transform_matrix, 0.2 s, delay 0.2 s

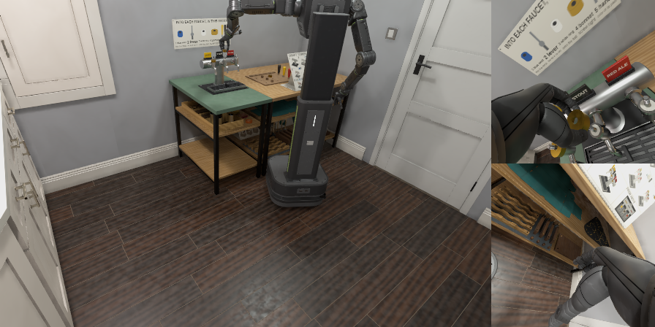R 164 -299 723, -7 -19 -98, 99 13 -10, 81, tips 13 -10 103, 18 89 104, 3 90 105, -11 90 102, -24 88 86. L 439 569 1054, 0 0 -100, -75 -66 0, 29, tips 13 -17 105, 20 -58 106, 4 -58 105, -9 -36 47, -18 -35 42. Base. Camera -1841 671 1515, 83 -11 -55, -10 -99 5
right matrix: -0.149 0.986 -0.072 0.164 0.973 0.134 -0.186 -0.299 -0.173 -0.097 -0.980 0.723; gripper: 0.081; thumb: 0.013 -0.010 0.103; index: 0.018 0.089 0.104; middle: 0.003 0.090 0.105; ring: -0.011 0.090 0.102; little: -0.024 0.088 0.086
left matrix: 0.658 -0.753 -0.002 0.439 -0.753 -0.658 -0.004 0.569 0.002 0.005 -1.000 1.054; gripper: 0.029; thumb: 0.013 -0.017 0.105; index: 0.020 -0.058 0.106; middle: 0.004 -0.058 0.105; ring: -0.009 -0.036 0.047; little: -0.018 -0.035 0.042
base: 0.000 0.000 0.000

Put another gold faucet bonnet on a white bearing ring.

right matrix: -0.149 0.986 -0.071 0.164 0.974 0.134 -0.184 -0.299 -0.172 -0.097 -0.980 0.723
left matrix: 0.787 -0.617 0.003 0.438 -0.617 -0.787 0.001 0.567 0.002 -0.002 -1.000 1.037; gripper: 0.014; thumb: 0.014 -0.035 0.101; index: 0.019 -0.048 0.103; middle: 0.005 -0.051 0.102; little: -0.018 -0.034 0.043
